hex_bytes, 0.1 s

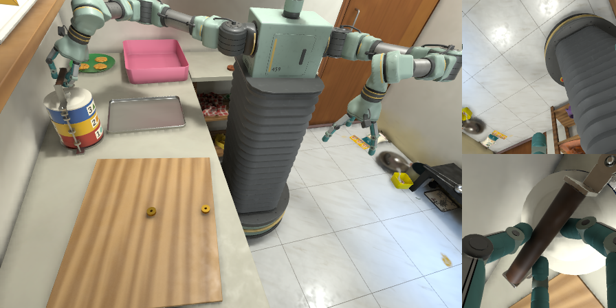R -524 466 799, -53 83 -16, 80 55 25, 35, tips 0 -16 149, 25 16 147, -25 16 147. L 438 495 640, 0 100 0, -98 0 -18, 142, tips 0 82 147, 71 -41 147, -71 -41 147. Base. Camera 732, 7 69 72, 99 -10 0

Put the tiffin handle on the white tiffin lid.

7F782582D800800800DCE800800800800800800800800800800800800800800800000800800800800800800800800800800800800
